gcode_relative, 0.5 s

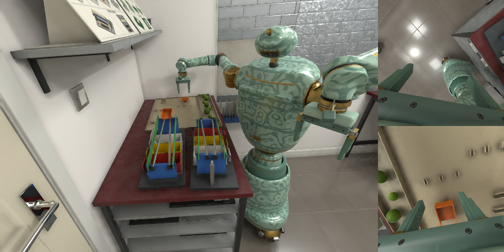R 169 -672 123, 1 1 -100, 82 -58 0, 70. L 383 331 250, 1 0 -100, 0 -100 0, 110. Base. Camera 936 457 592, -50 -71 -50, -80 60 -6

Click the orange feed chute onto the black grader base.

T1 G91 G1 X-39.7 Y-49.8 Z-38.2 A-0.5 B0.2 C0.5 S69.7
